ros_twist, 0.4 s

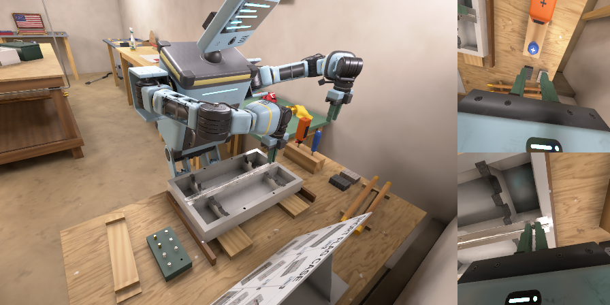R 361 129 101, 0 1 -100, 0 100 1, 8. L 436 377 273, 0 -1 -100, -1 100 -1, 28. Base. Camera 887 -519 643, -66 52 -54, 59 81 6

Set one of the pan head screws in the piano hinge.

right_twist: {linear: {x: -0.001, y: 0.002, z: -0.007}, angular: {x: 0.00, y: 0.00, z: 0.00}}
right_gripper: {position: 0.000}
left_twist: {linear: {x: 0.000, y: 0.000, z: 0.000}, angular: {x: 0.00, y: 0.00, z: 0.00}}
left_gripper: {position: 0.028}
cmd_vel: {linear: {x: 0.000, y: 0.000}, angular: {z: 0.000}}
